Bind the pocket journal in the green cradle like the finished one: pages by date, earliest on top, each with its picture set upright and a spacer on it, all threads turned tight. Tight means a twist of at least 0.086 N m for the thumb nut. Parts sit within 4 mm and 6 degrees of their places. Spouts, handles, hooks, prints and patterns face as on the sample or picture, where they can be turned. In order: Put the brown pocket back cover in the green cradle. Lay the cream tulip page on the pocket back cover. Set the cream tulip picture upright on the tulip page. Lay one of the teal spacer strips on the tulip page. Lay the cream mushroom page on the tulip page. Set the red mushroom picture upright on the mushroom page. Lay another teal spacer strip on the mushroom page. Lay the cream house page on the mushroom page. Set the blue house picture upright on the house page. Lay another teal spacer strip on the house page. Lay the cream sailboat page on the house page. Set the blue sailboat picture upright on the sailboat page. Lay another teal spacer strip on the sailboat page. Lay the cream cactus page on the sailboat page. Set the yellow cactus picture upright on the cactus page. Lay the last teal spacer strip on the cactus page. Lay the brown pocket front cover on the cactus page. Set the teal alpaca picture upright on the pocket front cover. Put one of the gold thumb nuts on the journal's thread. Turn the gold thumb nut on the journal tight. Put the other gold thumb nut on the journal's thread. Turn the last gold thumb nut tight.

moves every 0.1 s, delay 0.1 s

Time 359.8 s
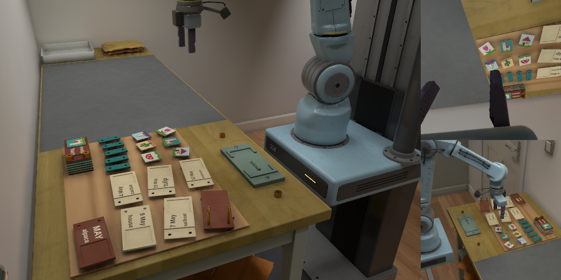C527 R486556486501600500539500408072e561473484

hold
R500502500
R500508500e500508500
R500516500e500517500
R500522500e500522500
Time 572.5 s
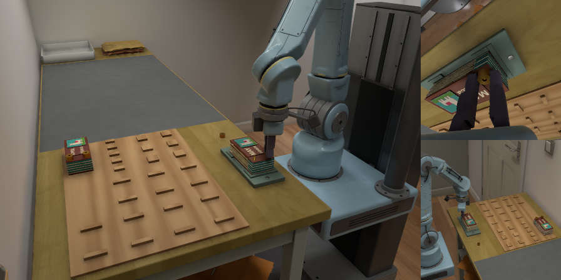C527 R533604432500600500505500400015e573499479

hold
R499500500500510500500
R499500500500521500500
R498500501500526500500
R498500501500525500500
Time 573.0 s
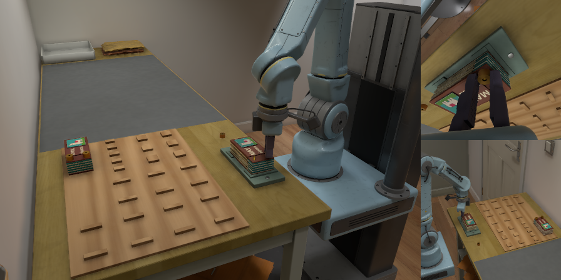C527 R533604432500600500486500401015e573499479

R499500501500515500500
R500500500500506500500
hold
hold
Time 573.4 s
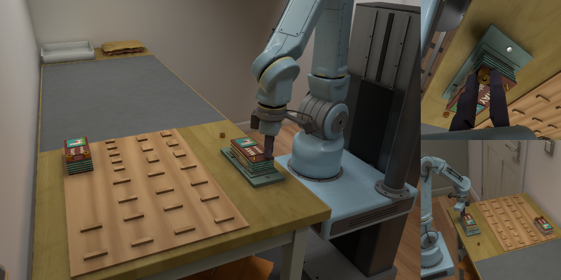C527 R532604432500600500468500405015e573499479

R500500500500500500510
R500499500500500500508
R500494500
R500489499
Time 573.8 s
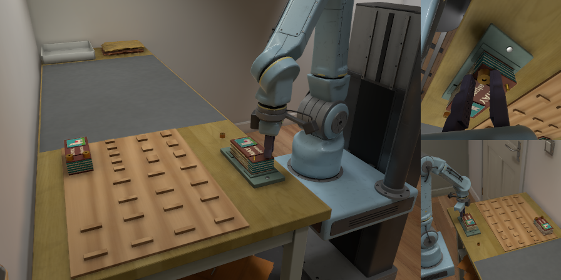C527 R532604432500600500468500405024e573499479

R499488501500498500500
R497490506500495500500
R493493517500486500500
R488497527500476500500
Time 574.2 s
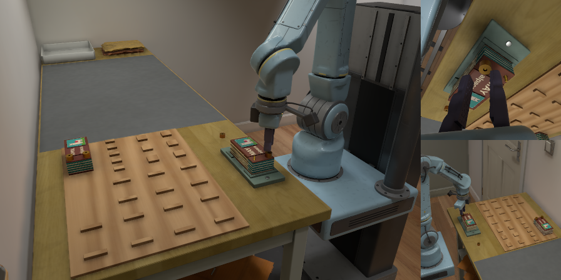C527 R531599434500600500474500404023e577499482

R485500535500470500500
R484501538501468500500
R484500539501467500500
R484501539501467500500
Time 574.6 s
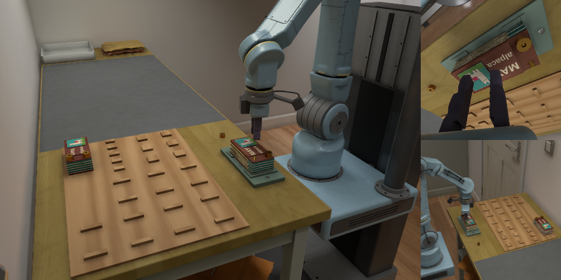C527 R525599448500600500518500402024e580499486

R484502539500467500500
R484506538500467500500
R484511539501467501500
R484515537501467501500
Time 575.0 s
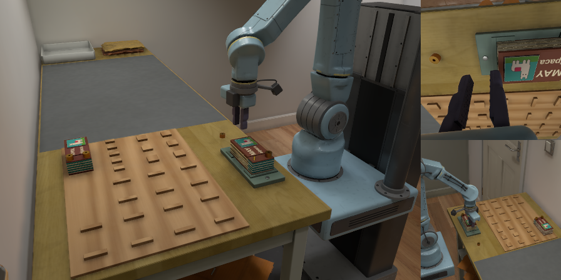C527 R519600463501600499557499418024e579499487

R485519536501469500500
R486522533501471500500
R489518525500478501500
R493511515500487501500
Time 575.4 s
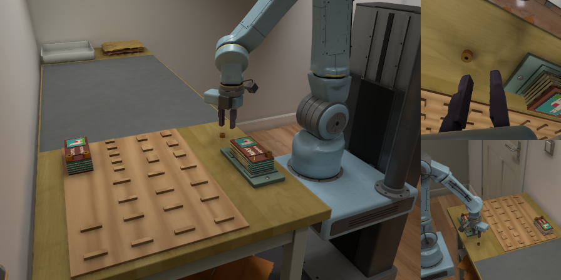C527 R512608479501600500588500453024e570499485

R497506508501493500500
R498503504501496500500
hold
hold
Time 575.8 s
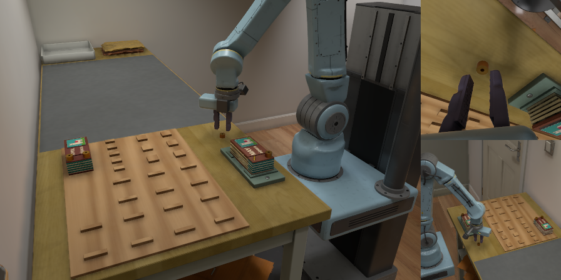C527 R510611483500600500594500466024e565500484

R500504500
R499509500
R499511500
R500510500
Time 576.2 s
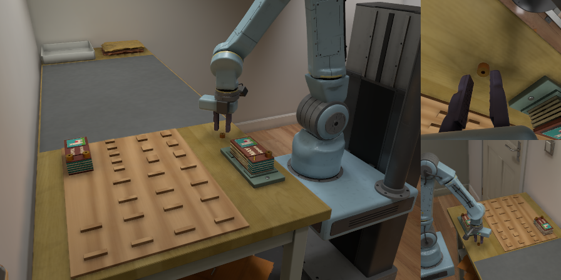C527 R509614483500600501594500465024e562500482

R500507500
R500504500499500500477
R500502500
hold
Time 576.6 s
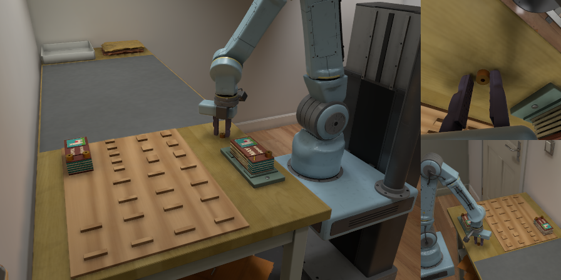C527 R510616483500600500594500465021e560501482

hold
hold
hold
R500499499
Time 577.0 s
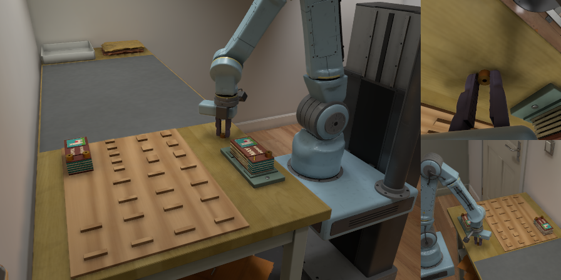C527 R510616483500600500594500465015e560501482

R500493499
R500484499500499500500
R502470494500494500500
R505461484500487500500
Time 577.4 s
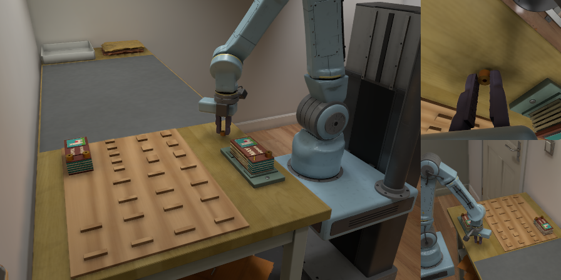C527 R510613483500600500594500466015e563500483

R510466469501474500500
R514478455501462500500
R517489445500454499500
R519497441499450499500
